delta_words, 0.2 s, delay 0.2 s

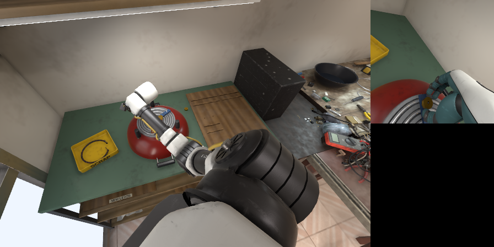R -231 595 548, 1 100 0, -66 0 75, 28, tips 15 25 124, 24 69 126, 6 68 125, -10 41 63, -22 40 56. Base. Head -51 51. Camera 732, 0 78 63, 100 0 0

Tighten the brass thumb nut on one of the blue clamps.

R down 3 tipnear 1 ccw 50t500500500i500500500m500499500r500500503l500500502 B500500500
